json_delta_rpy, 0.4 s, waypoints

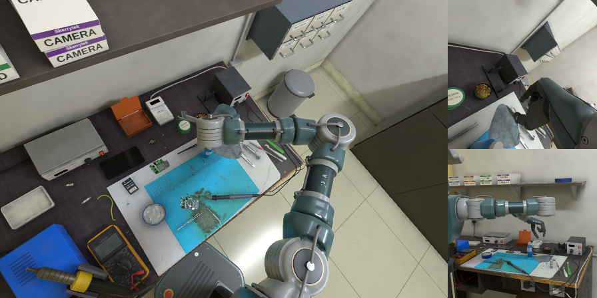R 397 -462 146, -10 -22 -97, 23 -95 19, 13, tips 15 27 124, 15 67 125, 6 43 75, -10 40 66, -21 39 59. Camera 290 -48 848, 5 -44 -90, -79 -57 23

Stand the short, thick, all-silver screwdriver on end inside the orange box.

{"arm": {"position": {"x": -79.0, "y": -40.5, "z": -11.8}, "rotation": {"roll": 3.8, "pitch": 14.5, "yaw": -9.1}, "thumb": {"thumb_x": 0.1, "thumb_y": -0.1, "thumb_z": 0.0}, "index": {"index_x": 0.3, "index_y": -0.5, "index_z": -0.2}, "middle": {"middle_x": -0.1, "middle_y": 0.1, "middle_z": 0.4}, "ring": {"ring_x": -0.1, "ring_y": 0.1, "ring_z": 0.3}, "little": {"little_x": -0.4, "little_y": 0.1, "little_z": 0.1}}}
